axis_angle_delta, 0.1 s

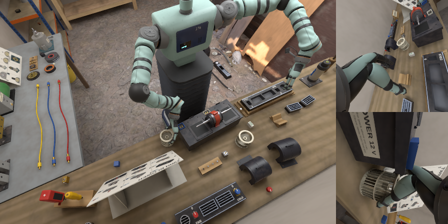R 390 -315 60, 2 -71 -71, 100 4 -1, 76, tips 13 -5 105, 18 85 106, 3 82 105. L 472 381 241, 0 0 -100, -64 77 0, 70, tips 12 2 105, 18 -81 105, 3 -81 105. Base. Camera 810 -424 992, -52 16 -84, 41 91 -8

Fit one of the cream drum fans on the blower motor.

right position: 0.1 0.0 0.7; rotation: -0.01 0.99 -0.16 0.1; gripper: 5.9; thumb: 0.0 3.0 0.1; index: -0.1 -1.8 0.3; middle: 0.0 -1.0 0.0
left position: 0.0 0.0 0.0; rotation: 0.99 -0.15 0.01 0.1; middle: 0.0 0.0 0.0
base: 0.0 0.0 0.0
